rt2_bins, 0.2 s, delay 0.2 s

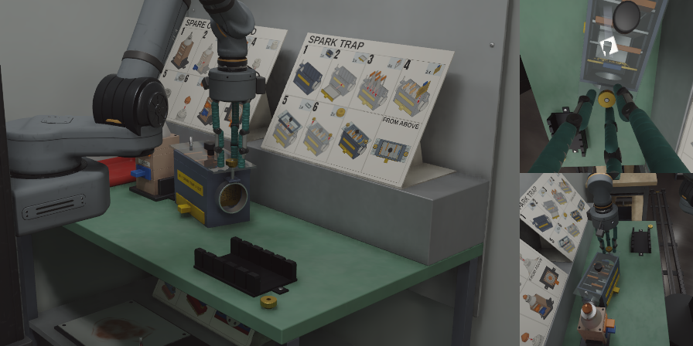R 525 33 158, -1 0 -100, 78 63 -1, 36. Camera -563 -1228 625, 65 70 -29, 73 -68 1

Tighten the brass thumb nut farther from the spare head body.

0 128 128 128 128 128 216 183
